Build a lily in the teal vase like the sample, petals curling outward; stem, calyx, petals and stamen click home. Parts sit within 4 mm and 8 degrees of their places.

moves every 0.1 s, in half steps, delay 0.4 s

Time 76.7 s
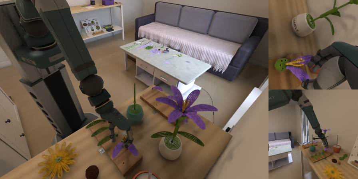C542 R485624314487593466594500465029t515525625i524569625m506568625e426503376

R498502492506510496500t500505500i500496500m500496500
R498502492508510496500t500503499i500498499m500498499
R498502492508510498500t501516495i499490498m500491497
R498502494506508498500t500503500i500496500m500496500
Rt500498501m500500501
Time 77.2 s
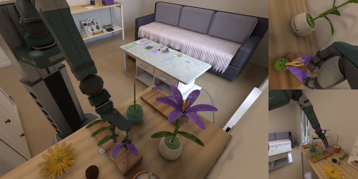C542 R484625313487594468593500463014t515534624i524562625m506562625e426504376

R500500498t501507498i499497499m500497499
Rt500497501i500501501m500501501
Rt501508498i499496499m500496499
R498508500t499494502i501503501m500502501
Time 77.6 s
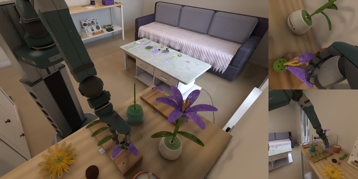C542 R484625312487596473590500457001t516541623i524557625m506557624e426504375

R498516502i501501501m500501501
R498518504i501502501
R498516506
R498512508
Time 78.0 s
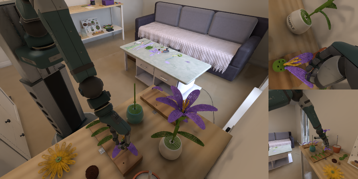C542 R484625312487596473590500457000t516543622i523555625m506556624e426505375

R500512506
R502512504
R502512504t500499500
R500512506
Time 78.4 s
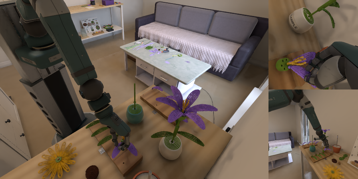C542 R484628313487596473590500457005t515537624i524557625m506557625e427506374

R500512506
R500514504m500502501
R500516504502498502500i500501500
R500518506m500504502
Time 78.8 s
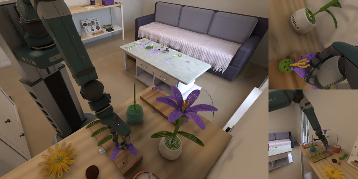C542 R484630314488596473590500457005t515536624i524557625m506556625e428507374

R500518506m501505503
R500520506i500502501m501506504
R500522504
Rt500500501m501508505
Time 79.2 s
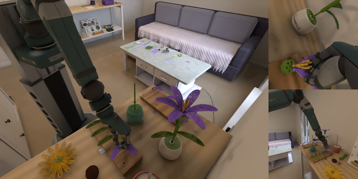C542 R485630315488596473591500458004t515536624i524556625m506554623e428508374

R498518502m501510506
R498512500m501511506
R498506496m501511506
R498498494i500499500m501512506
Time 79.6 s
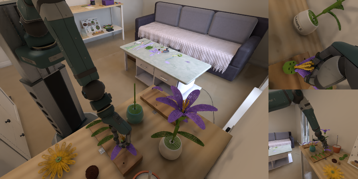C542 R485631316488596473591499458004t515537624i524557625m506553622e429508374

R496490492502502500500t500498500m501512506
R496480492t500499500m501510505
R498470494
R498464494500500500500m499500500
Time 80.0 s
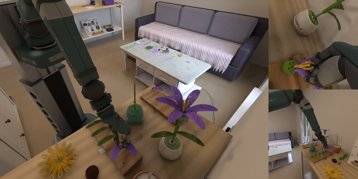C542 R485630315488596473591500458006t515537625i524558626m507557625e428507375

R498466496m499493497
R498480496m499492496
hold
hold
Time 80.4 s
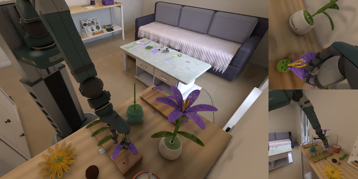C542 R484625314487596474590500457011t515536625i524557626m507566630e426503376

R500500500
R500500500500502498500t500495500i500505500m500505500
R496500496502508494500t500490500i500511500m500510500
R492500492502516486500
R486500486504530474500
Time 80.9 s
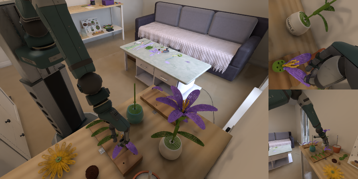C542 R484622313487596474590500457007t515536625i524557626m506558626e425502377

R482500482504540462500
R478500478506546454500
R474502476508546450500
R474504476508544450500
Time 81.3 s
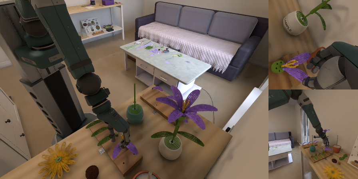C542 R483622312492597476586495450025t515527625i524567626m506567626e424502376

R476508478506536454500
R484522486504522470500
R492534494502510486500
R498526498
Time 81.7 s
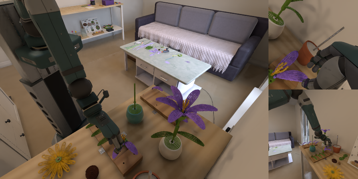C542 R479622308517596480560474425027t515526625i524568626m506568626e422504372

R502510498
R512500494
R526500488500498500500
R538500484500496500500
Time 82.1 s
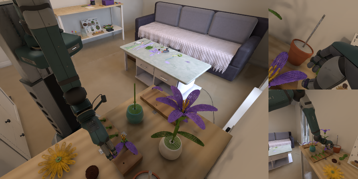C542 R477627306532592479543466416027t515526625i524568626m506568626e422509368

R544500482498496500500
R544500488500496500500
R540500492500496500500
R536498498500496500500
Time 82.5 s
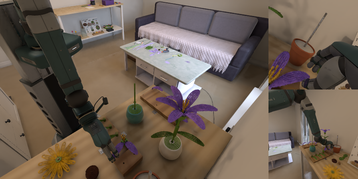C542 R481627304532592479544466417027t515526625i524568626m506568626e424511368

R530500502500496500500
R526500504498496500500
R522500502
R514500502500498500500
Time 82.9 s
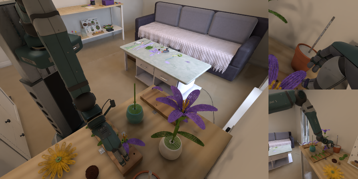C542 R490627301533592480547466418027t515526625i524568626m506568626e427514369

R504498500
R492492496500502500500
R484484492
R484476494500502500500
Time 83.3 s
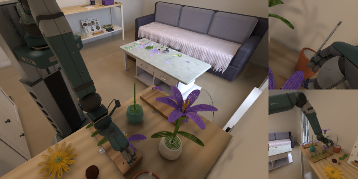C542 R495627302533592481549466420027t515526625i524568626m506568626e429515369

R490474496500502500500
R496482498
hold
hold
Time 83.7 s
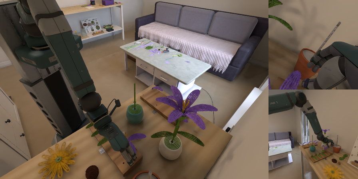C542 R493625301533592480548466419027t515526625i524568626m506568626e427513369

hold
R500488516500496502500
R502474534498492506500
R507456562496484512500
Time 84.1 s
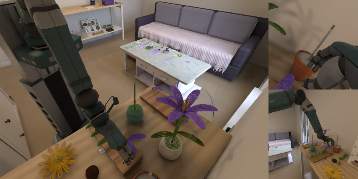C542 R492622301533592480547466419027t515526625i524568626m506568626e426511370

R517444586496476518500
R537444604496468524500
R557452611494462526500
R579470611492456528500
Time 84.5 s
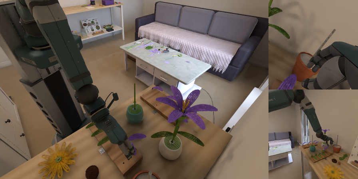C542 R493617307530593481553467422027t515526625i524568626m506568626e426505374

R595484605490454528500
R605496599490454526500
R607502595490454524500
R607514587490456522500
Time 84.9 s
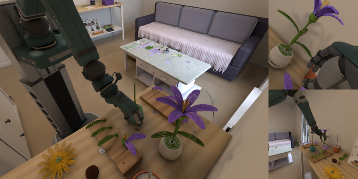C542 R502608329518597482577475441027t515526625i524568626m506568626e427495387

R609524575490460520500
R607540559490466518500
R602554543492470514500
R594562529494476510500
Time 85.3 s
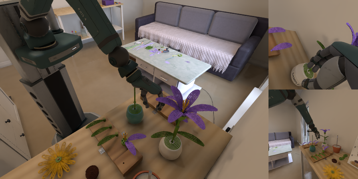C542 R523608347507597478595487471027t515526625i524568626m506568626e436499394

R588564519494482508500
R568554511496486504500
R546538508496492502500
R524518504498496500500
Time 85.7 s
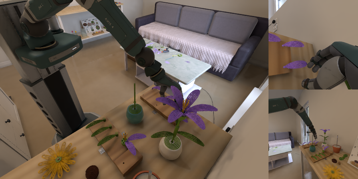C542 R543618356501596473600497493027t515526625i524568626m506568626e449515397

hold
hold
hold
R500514498t500495500i500504500m500504500
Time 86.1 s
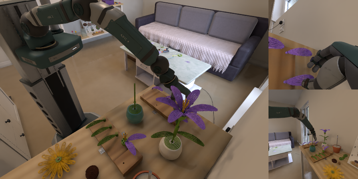C542 R554627358500596471600501500027t515526625i524568626m506568626e455530397

R498532498
R494542492502502500500
R488540484502504500500
R480524476500506500500
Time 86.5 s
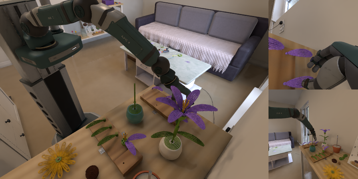C542 R554627358500596471600500500029t515525625i524569626m506569626e455531397

R474510470500506498500
R474500470500506500500
R478500474500504500500
R486500484
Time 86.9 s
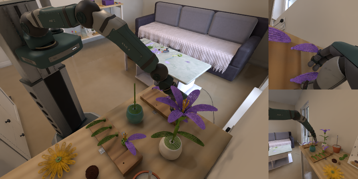C542 R551635354499596471600500497036t515521625i524572626m506572626e455535395

R494500494500502500500
hold
hold
Rt500508500i500494500m500494500
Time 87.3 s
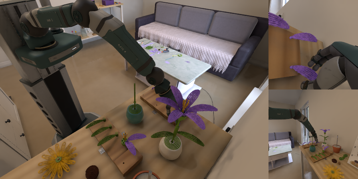C542 R548635350498596471600500494036t515521625i524572626m506572626e454533393

hold
Ri500494500m500494500
Rt501505499i500497499m500498499
Rt501508498i500496499m500497499
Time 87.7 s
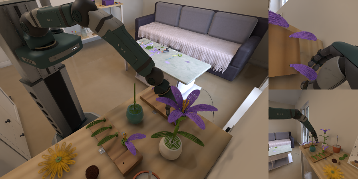C542 R547635350498596471600500494033t515523625i524571626m506571626e454533393

Rt501511497i499495499m500496498
Ri499495499m500495498
hold
Ri500495498
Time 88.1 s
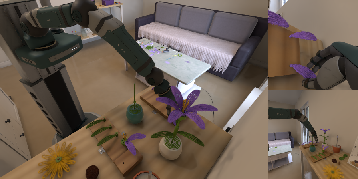C542 R547635350498596471600500494022t515529624i524566626m506566625e454533393

Rt500507498
hold
hold
R500498500t501507498
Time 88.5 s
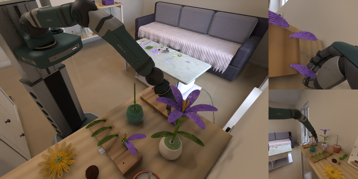C542 R547635350498596471600500494018t515531624i524564625m506565625e454533393

R500488500
R498476500
R488464500t501506499
R474456498500502500500
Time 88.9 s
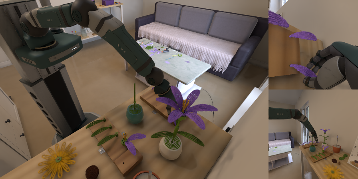C542 R547635350498596471600500494016t515532623i524564625m506564624e454533393

R446438495500504500500
R420424493500506500500t501505499
R402416489500508500500t501503499i499498500m500498500
R394420483500508502500t500502499m500499500
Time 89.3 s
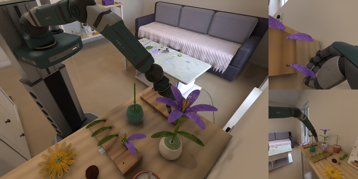C542 R545628350498596471600500493015t515533624i524563624m506564624e452526393

R388432471500512502500t500501500i500499500
R382446457500514502500t500500501m499500500
R381464443500518502500
R381480433498520502500t501500500i500500501
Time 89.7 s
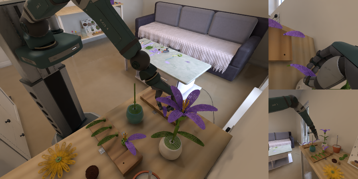C542 R527612348497596471599499488016t515533624i524564625m506564625e440504394

R381494427498522502500t500501499i500499500m501499500
R381500423498522502500
R385504419498524502500
R393510415500524502500
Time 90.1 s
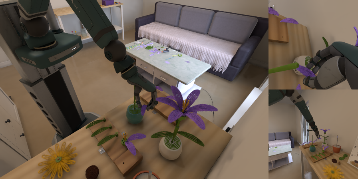C542 R503604338494595470597499477018t515531625i524564625m506564625e426491393

R427534411500520502500
R467560414498514502500
R511576432498504502500m499500500
R536572458
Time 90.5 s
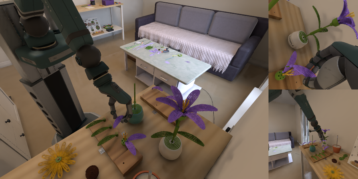C542 R480605323488595471592499461018t515530624i524563625m507564625e417488387

R534554490498496500500t501501500
R522536510498496500500
R510518514
R506506508500498500500
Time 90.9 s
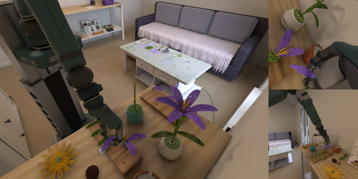C542 R480618309486595472590500456018t515530624i524563625m506564625e422500376

R502500502
hold
hold
R502502506500502498500
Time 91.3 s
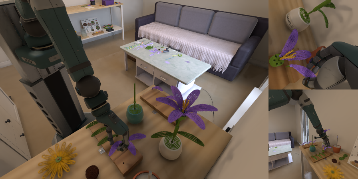C542 R482623311486595471591500458019t515530624i524563625m506564625e425503375

R502504510502502498500
R502504512
R500504512502502500500
R500502508502502498500
hold
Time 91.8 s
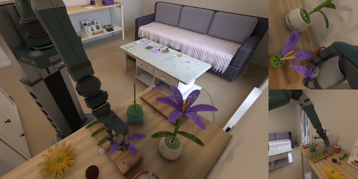C542 R483623311487595471591499458019t515530624i524563625m506564625e425503375

R500500500
hold
hold
R502504498
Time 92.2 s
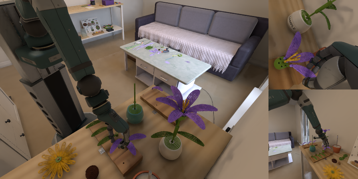C542 R483624313488595473590499457019t515530624i524563625m506564625e425503376

R504508496500500502500
R504510494
R502512496
R500512498
R500512500500500500500
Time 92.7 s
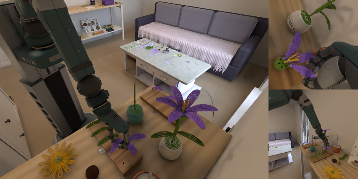C542 R483625313487595473590500457019t515529624i524563625m506564625e426504375

R498514502
R498514502
R498508502
hold
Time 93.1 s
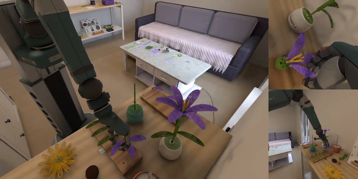C542 R483627312487595473590500457019t515529624i524563625m506564625e426506374

hold
hold
R502502498
R504502498
